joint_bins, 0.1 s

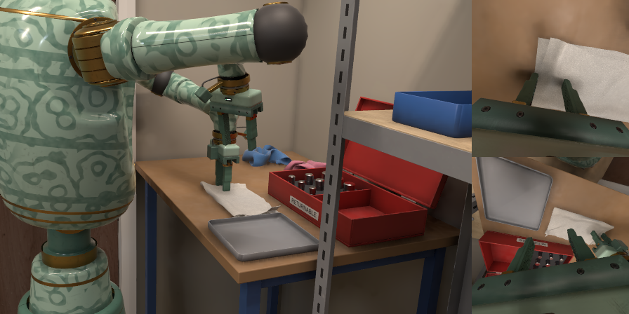R joints 110 50 -103 138 -122 90 -148, 355 -157 196, 18 10 -98, -50 87 0, 60. L joints 72 27 -91 99 -144 99 43, 425 93 14, 0 1 -100, -1 -100 -1, 43. Torso joints 370. Base. Camera -108 -1176 449, 40 88 -25, 92 -40 5

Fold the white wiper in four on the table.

128 128 128 128 128 128 128 139 128 128 128 128 128 128 128 77 128 128 128 128
